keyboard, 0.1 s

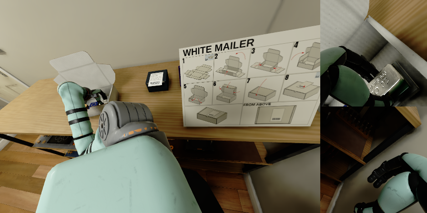R 305 470 -185, -5 100 -2, 39 3 92, 37, tips 13 14 105, 18 64 106, 4 64 105. L -424 394 428, 0 100 0, 11 0 -99, 33, tips 13 -15 105, 17 -61 105, 3 -61 105. Base. Head 69 46. Camera 1277, -16 76 63, 98 21 0

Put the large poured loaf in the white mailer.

L> z11 thumb 0 4 0 index 0 -5 0 middle 0 -5 0
